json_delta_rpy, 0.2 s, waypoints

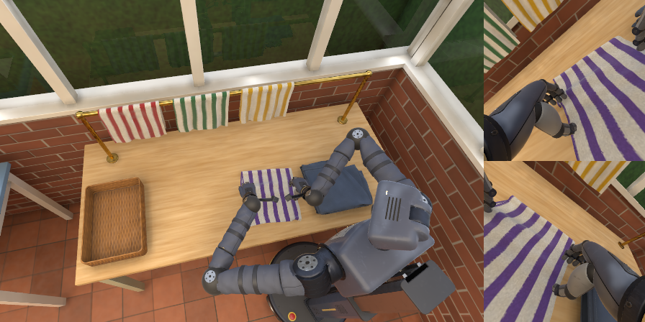R 408 -26 48, 6 3 -100, 92 -39 4, 56, tips 15 11 124, 21 82 125, 4 82 125, -12 83 121, -28 85 110. L 490 167 47, 1 -7 -100, -92 39 -4, 56, tips 15 -11 125, 21 -82 125, 4 -82 125, -12 -82 122, -27 -85 109. Base. Camera 99 494 1273, 41 -28 -87, -51 -86 3

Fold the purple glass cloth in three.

{"right": {"position": {"x": -0.8, "y": 0.9, "z": -11.5}, "rotation": {"roll": 0.6, "pitch": -0.5, "yaw": -0.6}, "thumb": {"thumb_x": 0.1, "thumb_y": -0.3, "thumb_z": -0.3}, "index": {"index_x": 0.3, "index_y": 0.3, "index_z": -0.3}, "middle": {"middle_x": 0.0, "middle_y": 0.1, "middle_z": 0.0}, "ring": {"ring_x": 0.1, "ring_y": -0.1, "ring_z": -0.2}, "little": {"little_x": 0.1, "little_y": 0.0, "little_z": 0.0}}, "left": {"position": {"x": 1.9, "y": -1.3, "z": -10.3}, "rotation": {"roll": -0.8, "pitch": -0.1, "yaw": -0.6}, "thumb": {"thumb_x": 0.1, "thumb_y": -0.8, "thumb_z": -0.5}, "index": {"index_x": 0.2, "index_y": -0.4, "index_z": 0.1}, "middle": {"middle_x": 0.0, "middle_y": 0.1, "middle_z": 0.0}, "ring": {"ring_x": 0.0, "ring_y": -0.1, "ring_z": 0.0}, "little": {"little_x": 0.2, "little_y": 0.6, "little_z": 0.4}}}
